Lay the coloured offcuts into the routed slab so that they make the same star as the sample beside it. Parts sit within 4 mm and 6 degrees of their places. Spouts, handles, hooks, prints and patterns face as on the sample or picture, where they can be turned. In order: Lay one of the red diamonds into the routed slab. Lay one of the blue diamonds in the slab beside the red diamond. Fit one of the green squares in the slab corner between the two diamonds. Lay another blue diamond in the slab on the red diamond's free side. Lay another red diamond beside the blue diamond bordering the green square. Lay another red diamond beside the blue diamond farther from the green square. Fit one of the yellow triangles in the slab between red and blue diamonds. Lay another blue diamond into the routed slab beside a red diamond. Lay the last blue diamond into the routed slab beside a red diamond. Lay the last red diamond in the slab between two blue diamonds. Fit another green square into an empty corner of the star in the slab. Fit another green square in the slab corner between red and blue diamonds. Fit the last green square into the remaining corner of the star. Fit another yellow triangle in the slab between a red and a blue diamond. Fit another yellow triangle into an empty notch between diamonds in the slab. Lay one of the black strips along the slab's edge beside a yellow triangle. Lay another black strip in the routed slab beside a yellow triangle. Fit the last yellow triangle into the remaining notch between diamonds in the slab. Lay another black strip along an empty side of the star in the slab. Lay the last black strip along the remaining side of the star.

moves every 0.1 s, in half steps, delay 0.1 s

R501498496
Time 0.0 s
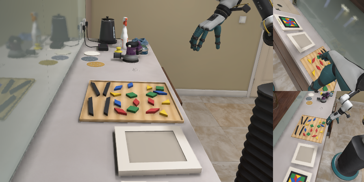C523 R578560526500600500412500453096t515488623i521606624m504606625r487607622l472604602e637488603

hold
R501500496e492500506
Re485490506
Re482480504
Re478474503
Re477472501
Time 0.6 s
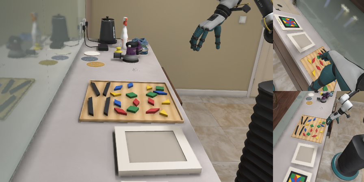C523 R578560526500600500412500453096t515488623i521606624m504606625r487607622l472604602e635484602

Re477470501
R501498498e479474499
Re483478501
hold
R501498496e491496503
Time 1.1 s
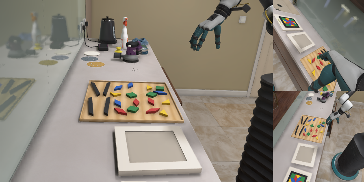C523 R578560526500600500412500453096t515488623i521606624m504606625r487607622l472604602e631477601

hold
hold
hold
hold
hold
hold
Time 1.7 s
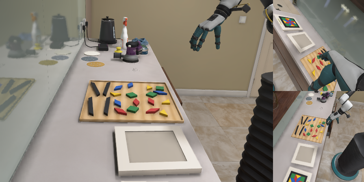C523 R578560526500600500412500453096t515488623i521606624m504606625r487607622l472604602e631475600

R502496494498502499500
R505498491495504496500
R510498484490506492500
R514498477485508489500
R518496470480512485500
R520494465474516478500
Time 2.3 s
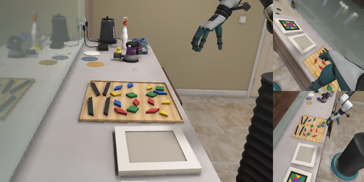C523 R581560522507599490409502458096t515488623i521606624m504606625r487607622l472604602e630476601

R522490459468520475500
R524486453464524469500
R526480450459528465500
R522474446457532460500
R519466445454536455500
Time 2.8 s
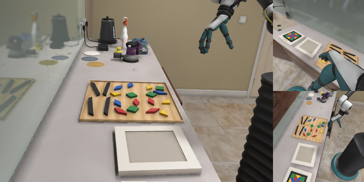C523 R587557510526586457405517475096t515488623i521606624m504606625r487607622l472604602e627481604

R515460444450540449500
R508452446446544446500
R498446449446546442500
R488442456444548435500
R477440463443552430500
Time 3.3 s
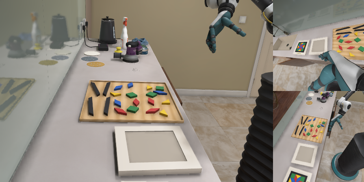C523 R588544497534543416416554494096t515488623i521606624m504606625r487607622l472604602e623489608

R463438473443554426500
R451442481442556421500
R439448492442556417500
R431460504443558413500
R420470517444558409500
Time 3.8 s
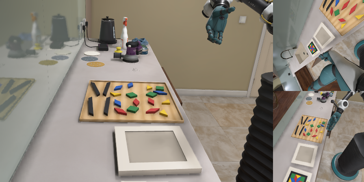C523 R574529493497485401465593487096t515488623i521606624m504606625r487607622l472604602e620500613

R415486528445558407500
R409502539445558406500
R408518547448560404500
R405532557448560404500
R405546569447562406500
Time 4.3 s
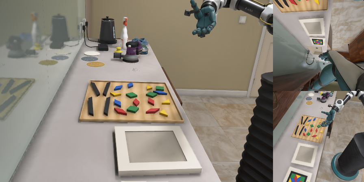C523 R552529504438472427519585451096t515488623i521606624m504606625r487607622l472604602e619511617

R400558582448566411500
R402566596450568416500
R403574611454570419500
R407580625454572423500
R412584637457574428500
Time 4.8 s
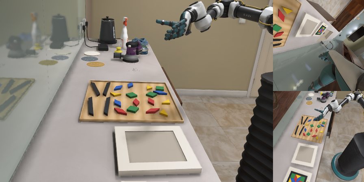C523 R527547530403513479525534409096t515488623i521606624m504606625r487607622l472604602e619525620

R420586648460576432500
R433590655463576435500
R450594654464572437500e506560500
R472592640465566440500e505564497
R492590618466558444500e499560496
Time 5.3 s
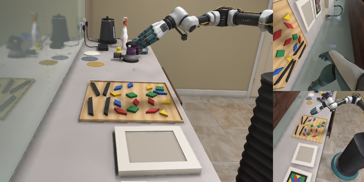C523 R511572568426565520474500404096t515488623i521606624m504606625r487607622l472604602e620538622

R506584595469550447500
R517580575470542450500
R526570555471534454500
R530564537472528459500
R532556525475524462500
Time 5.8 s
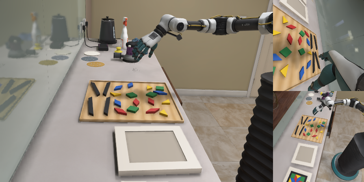C523 R515594588470593519439496421096t515488623i521606624m504606625r487607622l472604602e620550620

R531548515477520467500
R527536509480516472500
R522528503482512477500
R519520500487508483500
R515514499491506489500
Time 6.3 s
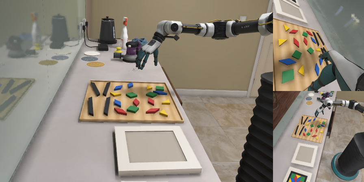C523 R522605590496600503428499431096t515488623i521606624m504606625r487607622l472604602e620555618

R511506498494502492500
hold
R503496499500500500500
R503496499
hold
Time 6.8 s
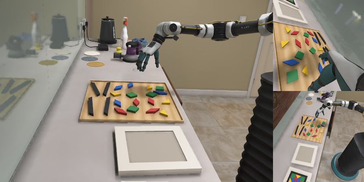C523 R523607590500600500427500432096t515488623i521606624m504606625r487607622l472604602e619557617

hold
Rm500499500
Ri498500500m500485500r500492501l500499501
Ri496500500m500453485r500462496l502480507
R503496499i495500500m501445465r502437471l505448498
Rm502458453r502446450l507437471
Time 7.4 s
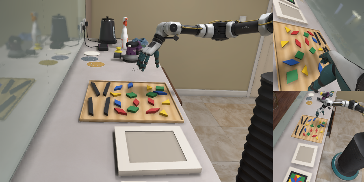C523 R523607590500600500427500432081t515488623i517606624m504562611r487567616l474581609e620557617

Ri498500500m502482464r502473451l505458452
Rr501495472
Rm501498494l500500482
hold
Rm500500499r500500499l501500498 B501502499
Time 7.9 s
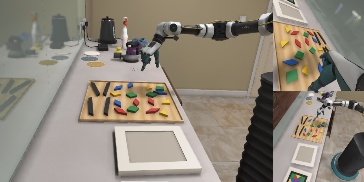C523 R523606590500600500427500432072t515488623i516605624m506543575r490540567l478538561e619556617

B506509497
B512519495
B518529492
B523538489
B529545487
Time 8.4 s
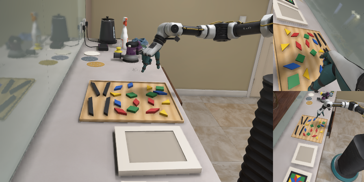C523 R524606583500600500425500433072t515488623i516605624m506544574r490540566l479539560e621556610

B532551485
B535555484
B536557483
B536556484
B535555484
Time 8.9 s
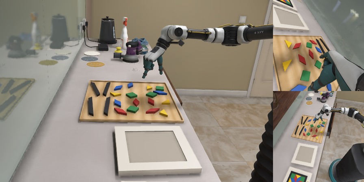C523 R525606558500600500422500438072t515488623i516605624m506544574r490540566l479539560e623556582

B532551485
B528546486
B525539488
B519530491
B513521494
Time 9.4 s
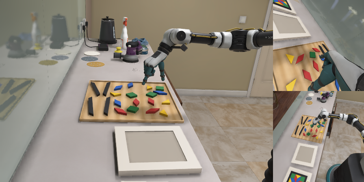C523 R525606536500600500419500442072t515488623i516606624m506544574r490540566l479539560e624557551

B507512497
hold
hold
hold
hold
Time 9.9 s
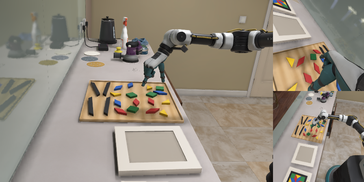C523 R525607535500600500418500442072t515488623i516606624m506544574r490540566l479539560e624557548

hold
hold
hold
hold
hold
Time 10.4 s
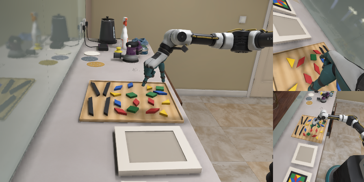C523 R525606534500600500418500442072t515488623i516606624m506544574r490540566l479539560e624556548

R502502501t500511501i500489501
R502506501500498500500
R501512503t500513501i500487500
R503516503500496500500t500510496i499487489
R502522507500496500500t500512490i500486484
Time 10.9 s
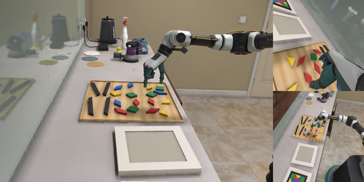C523 R525609535500600500419500441048t515503624i515588623m506544574r490540566l479539560e623559547

R501526509502496501500t501513483i501489484
R501530509500496500500i501492492
R502532511500494500500t500508491i500496497
R502536511500494500500t500504497i501497500
R502538511502494501500t500504499
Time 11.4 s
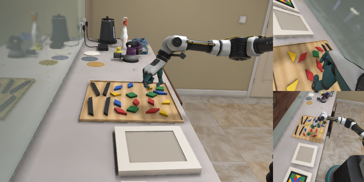C523 R525617538500600500422500438026t516518607i516575608m506544574r490540566l479539560e621565543

R503540509t500501500i500498500r500500499
R501536509500496500500t500504499i500495498m500500498r500501498l500501498
R502534507500496500500t500500499i500499500m500499500r500501500l500500499
R503530505t500501500i500501500m500500501
R503526503t500499500m500500501r500500501l500500501
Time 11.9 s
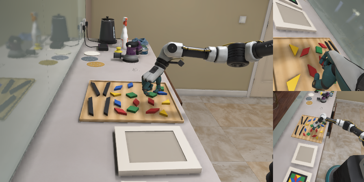C523 R525627541500600500424500435022t516520606i517572607m506543574r490541566l479539559e619571539

R503520503500498500500
R504516501
R504514501
R502508501
R503504499
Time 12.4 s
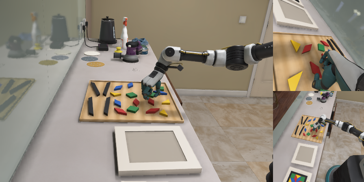C523 R525632542500600500425500434023t516520606i517573607m506544574r490541566l479539560e617573536

R503500497
hold
hold
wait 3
R506492496
hold
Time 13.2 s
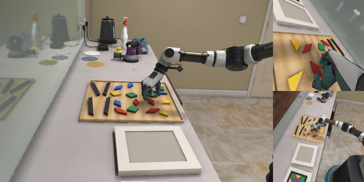C523 R525632541500600500425500434023t516520606i517573607m506544574r490541566l479539560e617573536

hold
hold
R500504500502500501500
R497514501
R498520499
